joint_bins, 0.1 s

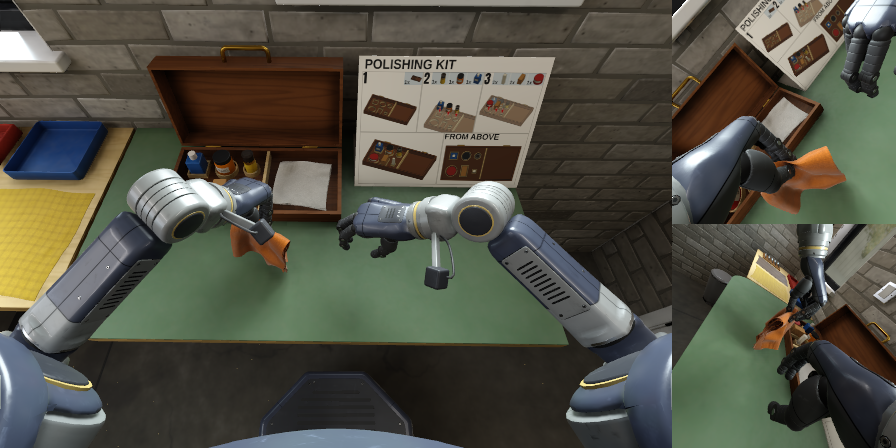R joints 68 43 -97 114 66 -60 -30, 378 -48 132, 7 19 -98, 33 92 20, 39, tips 15 20 124, 24 74 125, 6 74 125, -10 40 66, -22 39 60. L joints 67 43 -91 123 33 -79 23, 416 139 151, 0 0 -100, -92 39 0, 0, tips 15 -38 124, 24 -49 125, 6 -49 125, -10 -43 56, -22 -42 51. Torso joints 630. Base. Head 0 59. Camera 101 1 676, 52 0 -86, 0 -100 0

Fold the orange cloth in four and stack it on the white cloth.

139 132 132 131 135 124 126 103 128 128 128 128 128 128 128 128 128 128 128 128 128 128 128 113 125 133 124 114 121 144 0 128 128 128 128 128 128 128 128 128 128 128 128 128 128 128 128 128 128 128 128 128
